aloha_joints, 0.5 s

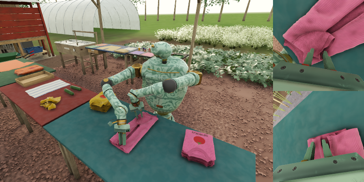R joints 93 34 -104 91 70 -51 105, 631 -119 33, 52 27 -81, -19 -89 -42, 24. L joints 111 -22 -116 82 136 -87 150, 343 -118 44, -8 19 -98, 48 -85 -21, 31. Torso joints 261. Base. Camera 1199 248 786, -80 -36 -48, -40 92 -2
[1.931, -0.376, -2.023, 1.431, 2.378, -1.518, 2.624, 0.28, 1.631, 0.598, -1.820, 1.597, 1.218, -0.883, 1.840, 0.22, 0.261, 0.000, 0.000, 0.000]

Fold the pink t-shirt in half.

[1.879, -0.359, -1.971, 1.406, 2.314, -1.492, 2.610, 0.28, 1.638, 0.640, -1.819, 1.621, 1.233, -0.877, 1.812, 0.27, 0.262, 0.000, 0.000, 0.000]
